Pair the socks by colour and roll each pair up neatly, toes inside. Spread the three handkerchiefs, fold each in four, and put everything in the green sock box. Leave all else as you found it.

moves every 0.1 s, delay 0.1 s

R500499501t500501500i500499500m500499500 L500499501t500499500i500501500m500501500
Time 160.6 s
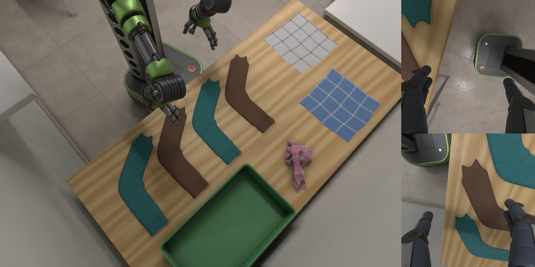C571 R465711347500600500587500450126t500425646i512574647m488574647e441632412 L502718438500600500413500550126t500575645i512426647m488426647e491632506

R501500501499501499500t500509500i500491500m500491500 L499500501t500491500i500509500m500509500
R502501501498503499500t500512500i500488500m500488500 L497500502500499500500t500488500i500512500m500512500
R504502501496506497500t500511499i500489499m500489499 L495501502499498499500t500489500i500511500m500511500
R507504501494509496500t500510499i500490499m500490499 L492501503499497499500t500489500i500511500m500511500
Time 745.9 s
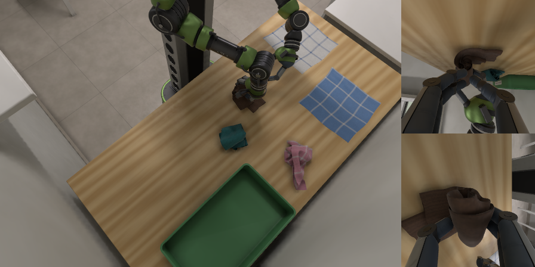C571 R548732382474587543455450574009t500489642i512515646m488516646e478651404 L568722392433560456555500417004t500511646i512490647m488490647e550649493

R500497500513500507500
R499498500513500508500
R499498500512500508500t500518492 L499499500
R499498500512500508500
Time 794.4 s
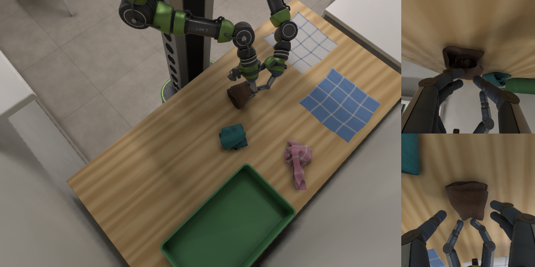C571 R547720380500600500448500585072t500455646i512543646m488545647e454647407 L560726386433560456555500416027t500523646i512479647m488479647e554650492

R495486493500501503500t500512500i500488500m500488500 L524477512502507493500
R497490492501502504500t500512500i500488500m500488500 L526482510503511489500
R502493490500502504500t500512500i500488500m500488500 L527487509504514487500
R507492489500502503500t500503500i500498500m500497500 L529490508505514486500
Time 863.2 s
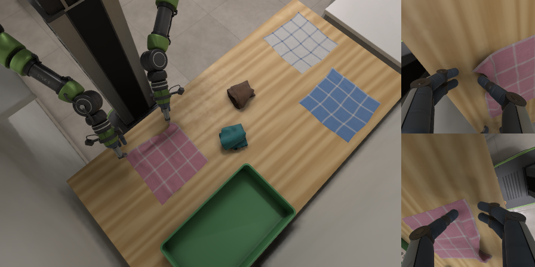C571 R427731316515598487462518591035t500474645i512525646m488525647e347636375 L468732353504598480526480406034t500526645i512475646m488475647e480645457

R500490499505500505500 L498490499507485503500
R500490499505500506500 L497490498507484502500
R500489499505500506500 L497490497507483502500
R500489500505500506500 L497489497507482503500
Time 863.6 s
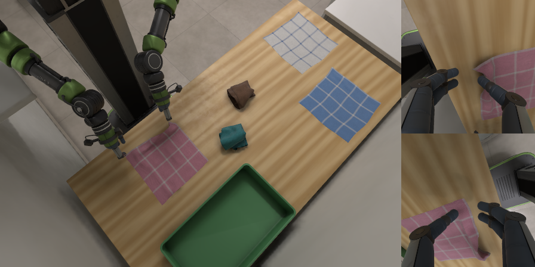C571 R427728316508599493461510592035t500474645i512525646m488525647e350637376 L468728353503599490545490411034t500526645i512475646m488475647e480647452

R500488499505500506500 L497488497507482503500
R500488500505500505500 L497488497507482503500
R500491500503500504500 L498492497505487502500
R500495501502500502500
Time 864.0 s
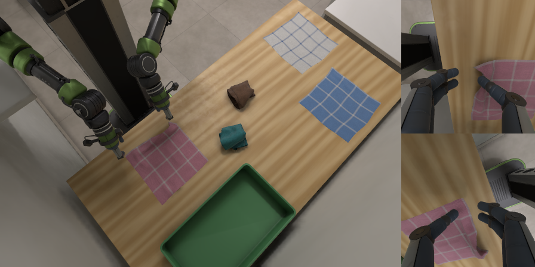C571 R427724315502600498461503592035t500474645i512525646m488525647e351638377 L467724352501600497561497421034t500526645i512475646m488475647e479648448

L499499500
hold
R500500500
hold
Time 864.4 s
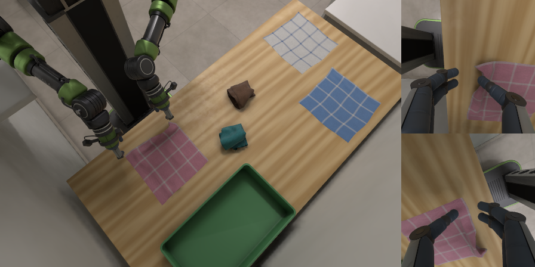C571 R427723316500600500461500592035t500474645i512525646m488525647e352638377 L466723351500600500566500425034t500526645i512475646m488475647e478649446

hold
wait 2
R501500500 L501500501
hold
hold
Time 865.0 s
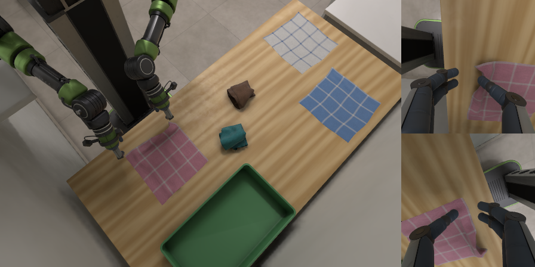C571 R427723315500600500461500592035t500474645i512525646m488525647e352638377 L466723352500600500566500425034t500526645i512475646m488475647e478649446

R500500500
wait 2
R502501499500499500500t500503500i500497500m500497500 L500502500t500497500i500503500m500503500
R504503498500498500500t500505499m500496499 L501504500501499501500t500495499m500505499
R506506497500497500500t500502500m500497500 L501506499502499502500t500498500m500503500
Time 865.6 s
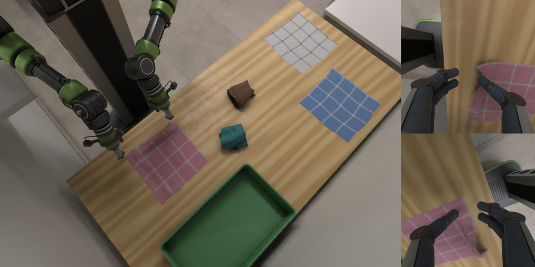C571 R427724315500600500460500592032t500475645i512524646m488524647e352639376 L466724352500600500566500425031t500525645i512476646m488476647e478649446

R507509497500496500500t500506499i500496499m500495499 L502507498502498502500t500495499i500504499m500505499
R508511497500495500500t500513496i500490497m500490497 L502509498503498502500t500489497i500508498m500509498
R508512497500495500500t500501500i500499500m500499500 L502511499503497503500t500501500i500500501m500499500
R508512497500495500500t500495502i500503502m500504502 L501512499503497503500i500498501
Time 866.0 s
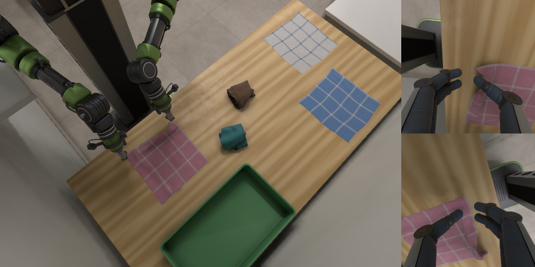C571 R430727314500600500455500589015t500485643i512517645m488516645e356640375 L467727351497600503568504427017t500517643i512482645m488483645e477649443

R506513497500495500500i500505502m500506502 L501512499503497503500
R504513498500495500500 L501513499503497503500t500503501
R503513499500495500500m500501500 L501513500503498503500
R502514500500496500500 L501513500
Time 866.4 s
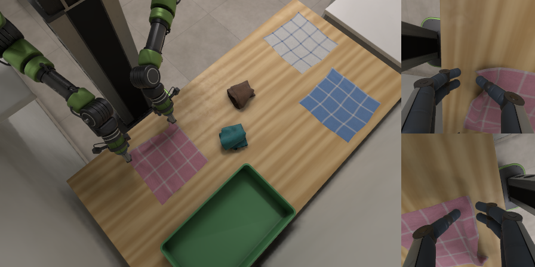C571 R432731313500600500450500587027t500477646i512522647m488522647e358642374 L467731351494600506570509429027t500523645i512479646m488478646e476650441

R501514501 L500514501
R500514501 L500514501
R499513501 L500513501
R499511501 L499511501
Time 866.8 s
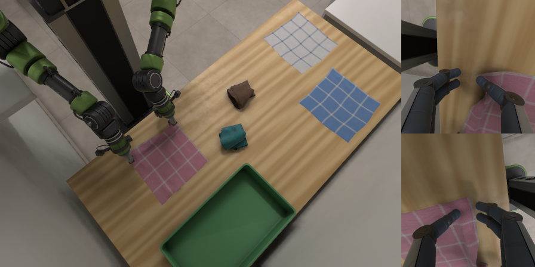C571 R432736313500600500448500585028t500477646i512522647m488522647e360643373 L467736351493599508570511430028t500523645i512478646m488478646e475650439

R499509501 L499508500
L499505500
hold
hold
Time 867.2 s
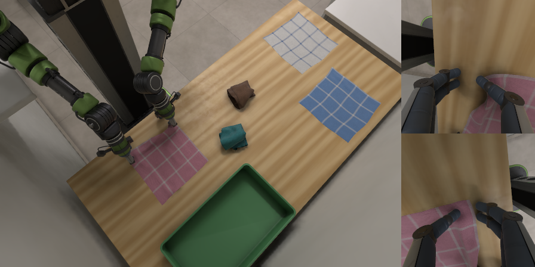C571 R432739313500600500448500585028t500477646i512522647m488522647e361643373 L467738351493599508570511430028t500523645i512478646m488478646e475650438

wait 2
R500501500 L500501501
Rt500499500
hold
R500501501 L500501502
L500501505
L500501507t500500501
L500501509
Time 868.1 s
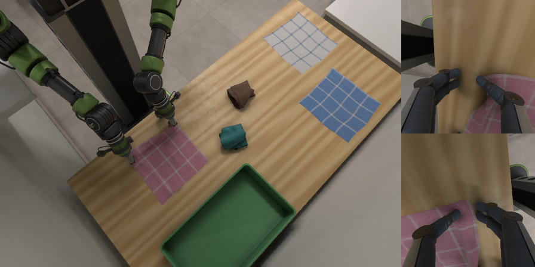C571 R432739313500600500448500585027t500477645i512522647m488522647e361643372 L467739351493599507570510430028t500523645i512478646m488478646e475650438

L500501509
L500501510
Rt500498500 L499501510
L499501510
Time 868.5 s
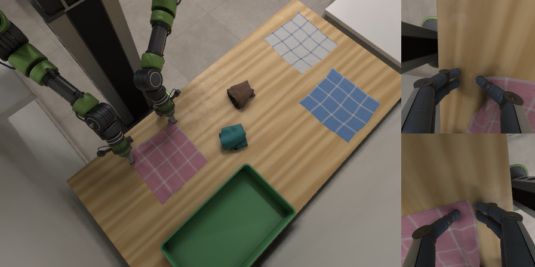C571 R432739313500600500448500585028t500477645i512522647m488522647e361643372 L467738354493599507570510430027t500523646i512478646m488478646e476650441

Rt500498501 L499501510
R500501500 L500501510
Rt500499501 L500501508
hold
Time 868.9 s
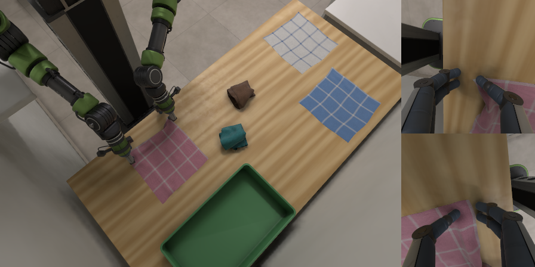C571 R432739313500600500448500585028t500477645i512522646m488522647e361643372 L467738357493599507570510430027t500523646i512478646m488478646e476649443

hold
Lt500501499
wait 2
L500498500500499500500
Rt500498501 L500496500
